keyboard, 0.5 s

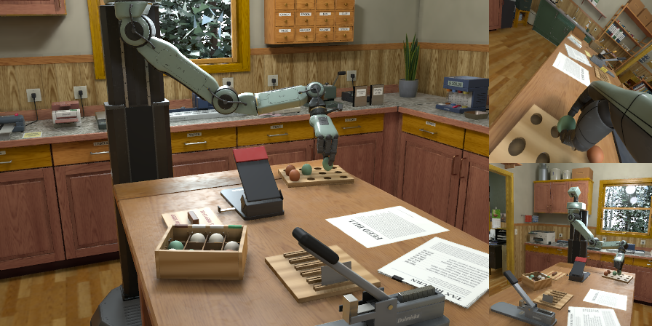R 300 482 1718, 0 100 -1, 13 -1 -99, 17, tips 19 31 148, 20 81 150, 8 54 77, -14 51 69. Base. Camera 574, -1 27 96, 100 2 0

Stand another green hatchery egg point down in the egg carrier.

> a21 r73 s60 q2 x15 ring 0 1 -2
